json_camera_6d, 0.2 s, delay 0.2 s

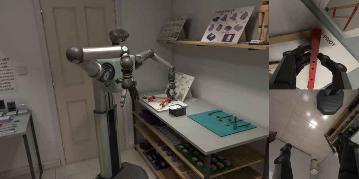R -35 70 1338, 5 96 26, 52 -25 82, 126, tips 0 -75 145, 23 74 147, 0 74 147, -23 74 147. L 398 73 2350, 2 96 28, 85 12 -51, 16, tips 0 18 144, 23 -16 146, 0 -16 146, -23 -17 146. Base. Camera 800, -5 -96 -27
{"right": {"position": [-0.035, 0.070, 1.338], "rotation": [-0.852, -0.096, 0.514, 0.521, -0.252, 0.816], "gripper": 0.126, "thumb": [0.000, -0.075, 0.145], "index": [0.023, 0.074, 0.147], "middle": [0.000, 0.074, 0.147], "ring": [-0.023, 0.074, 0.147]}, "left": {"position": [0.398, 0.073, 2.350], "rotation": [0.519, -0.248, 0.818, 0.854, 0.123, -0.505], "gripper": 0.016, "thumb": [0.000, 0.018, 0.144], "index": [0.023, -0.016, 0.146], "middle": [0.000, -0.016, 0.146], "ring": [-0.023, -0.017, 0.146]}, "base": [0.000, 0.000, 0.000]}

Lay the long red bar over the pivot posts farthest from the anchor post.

{"right": {"position": [-0.034, 0.070, 1.338], "rotation": [-0.852, -0.097, 0.514, 0.521, -0.252, 0.816], "gripper": 0.126, "thumb": [0.000, -0.075, 0.145], "index": [0.023, 0.074, 0.147], "middle": [0.000, 0.074, 0.147], "ring": [-0.023, 0.074, 0.147]}, "left": {"position": [0.398, 0.079, 2.352], "rotation": [0.519, -0.247, 0.818, 0.854, 0.122, -0.505], "gripper": 0.002, "thumb": [0.000, -0.001, 0.136], "index": [0.023, -0.005, 0.143], "middle": [0.000, -0.006, 0.143], "ring": [-0.023, -0.006, 0.142]}, "base": [0.000, 0.000, 0.000]}
